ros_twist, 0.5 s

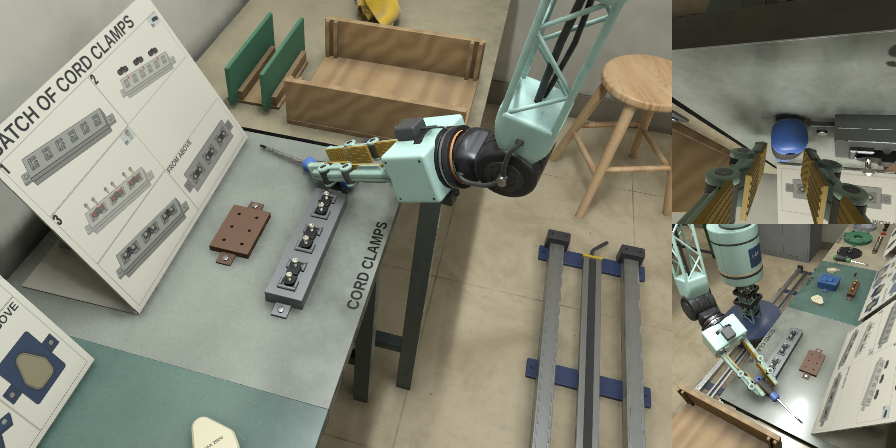R 642 -752 38, 84 -27 -47, 30 95 0, 41. Camera 394 28 726, 21 -67 -71, -96 -29 0

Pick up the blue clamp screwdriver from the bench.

twist: {linear: {x: 0.000, y: 0.000, z: -0.010}, angular: {x: 0.00, y: 0.00, z: 0.00}}
gripper: {position: 0.001}
